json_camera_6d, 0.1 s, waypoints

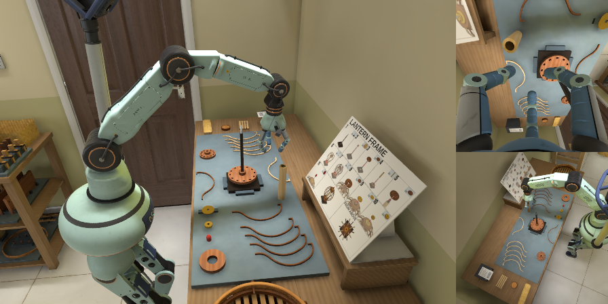R 168 -21 1183, 0 82 57, -91 -24 34, 52, tips 0 -39 146, 27 15 146, -27 16 146. Base. Camera 851, -5 -85 -52
{"arm": {"position": [0.168, -0.021, 1.183], "rotation": [-0.418, 0.515, -0.748, -0.908, -0.238, 0.344], "gripper": 0.052, "thumb": [0.000, -0.039, 0.146], "index": [0.027, 0.015, 0.146], "middle": [-0.027, 0.016, 0.146]}, "base": [0.000, 0.000, 0.000]}

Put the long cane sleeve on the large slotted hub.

{"arm": {"position": [0.188, -0.017, 1.174], "rotation": [-0.425, 0.507, -0.749, -0.905, -0.217, 0.367], "gripper": 0.050, "thumb": [0.000, -0.036, 0.147], "index": [0.031, 0.018, 0.147], "middle": [-0.031, 0.018, 0.147]}, "base": [0.000, 0.000, 0.000]}
